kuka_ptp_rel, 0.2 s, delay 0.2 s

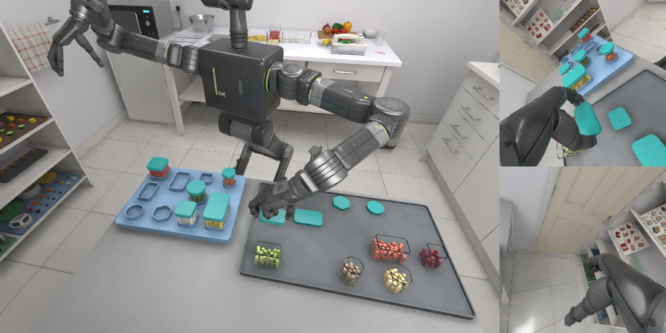R joints 120 64 -71 110 -98 110 -121, 412 -336 370, 0 0 -100, 94 -34 0, 96, tips 15 -12 123, 21 106 124, 4 106 125, -13 107 122, -28 104 102. L joints 83 79 -81 98 119 -68 -59, 417 359 94, -1 -1 -100, -33 95 0, 68, tips 15 -7 125, 23 -90 125, 6 -90 125, -10 -42 57, -22 -41 51. Torso joints 278. Base. Camera 832 528 644, -66 -39 -65, -51 86 0

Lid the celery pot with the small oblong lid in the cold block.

L: PTP_REL {A1 0.00, A2 -4.39, A3 0.93, A4 -8.03, A5 0.03, A6 -2.53, A7 -2.92}
L: GRIP(53.2)
